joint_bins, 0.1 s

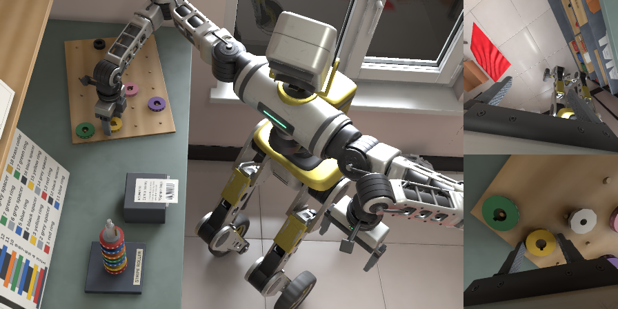R joints 84 102 -100 118 -97 76 79, 280 -458 22, 0 0 -100, -89 -46 1, 65. L joints 13 106 22 125 124 -108 42, 260 338 285, 0 0 -100, 0 -100 0, 110. Torso joints 351. Base. Camera 917 488 1323, -50 -37 -78, -69 72 9

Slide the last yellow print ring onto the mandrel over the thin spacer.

128 128 128 128 128 129 128 59 128 128 128 128 128 128 128 255 128 128 128 128
